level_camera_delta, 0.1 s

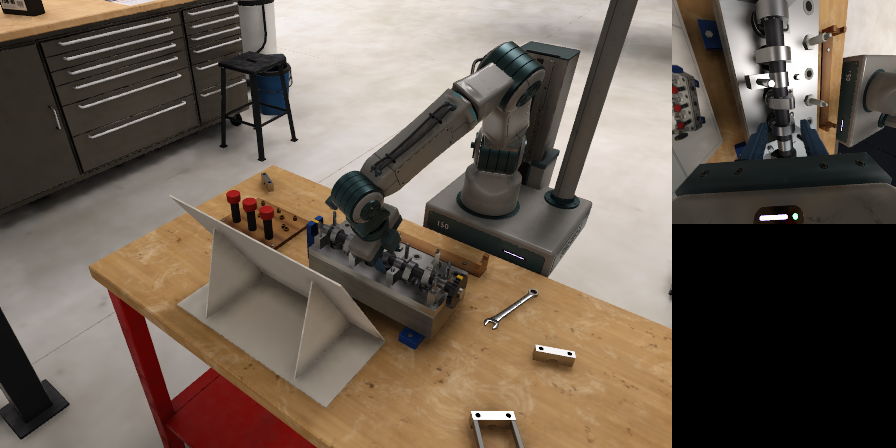R 104 641 789, 31 87 38, 53 -49 69, 46. Base. Camera 783, 0 58 81, 100 0 0

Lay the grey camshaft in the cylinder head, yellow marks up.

R495467489500501500500 B500500500
